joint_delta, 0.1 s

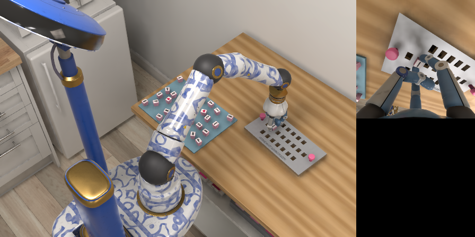R joints -17 53 -30 82 32 53 73, 608 -14 40, 1 2 -100, -10 -99 -3, 29, tips 0 29 102, 17 9 151, -17 10 151. Torso joints 581. Base. Camera -415 -717 1513, 40 50 -76, 75 -66 -5

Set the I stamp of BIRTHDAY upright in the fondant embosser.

R500500500500500500500504t500500499i504502500m496502500 B500500500
